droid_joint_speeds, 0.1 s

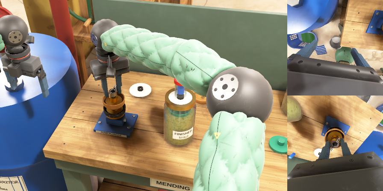R joints 122 1 -118 73 -51 77 17, 823 199 971, 0 0 -100, -68 73 0, 32. L joints 122 65 -106 105 106 -99 39, 714 436 999, 0 0 -100, 0 -100 0, 110. Torso joints 448. Camera 34 -240 1687, 71 30 -64, 36 -93 -3

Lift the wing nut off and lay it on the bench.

[0.00, 0.00, 0.00, 0.00, 0.00, 0.00, 0.00, 1.00, 0.00, 0.00, 0.00, 0.00, 0.00, 0.00, 0.00, 0.00, 0.000]
